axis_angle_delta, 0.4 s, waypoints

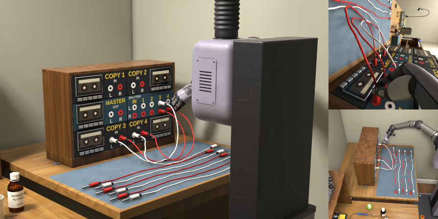R 598 -363 953, 68 5 -74, -8 100 0, 0, tips 16 32 105, 15 45 106, 5 37 56, -8 35 50. Base. Camera -802 1023 1334, 71 -67 -19, -69 -73 0

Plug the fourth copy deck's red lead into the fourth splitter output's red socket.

position: 1.0 0.1 -0.2; rotation: -0.24 -0.86 -0.45 0.4; thumb: -0.2 1.4 -0.5; index: 0.1 -1.5 -0.5; middle: 0.0 0.0 0.0; ring: 0.0 0.0 0.0
base: 0.0 0.0 0.1
